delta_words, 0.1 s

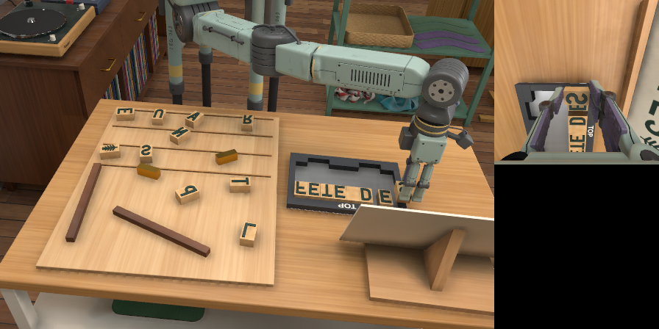R 365 663 745, 0 100 0, -11 0 -99, 44. Base. Camera 728, 2 64 77, 100 -3 0

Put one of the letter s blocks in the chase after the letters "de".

R left 3 down 8 near 1 close 6 B500500500
